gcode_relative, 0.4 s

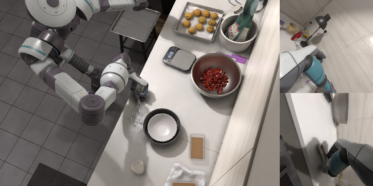R 612 -114 18, 17 -73 -66, 97 23 -1, 9, tips 22 37 153, 23 79 155, 9 54 93. L 684 407 459, 88 -47 -10, -45 -88 17, 119, tips 21 14 152, 30 -130 154, 6 -130 154. Camera 1028 -695 1581, -25 36 -90, 91 39 -9

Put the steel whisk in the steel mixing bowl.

T1 G91 G1 X-0.8 Y0.1 Z8.5 A0.0 B0.0 C0.0 S0.0
T1 M100 (thumb) 0.8 4.8 0.0
T1 M100 (index) 1.1 -3.7 0.2
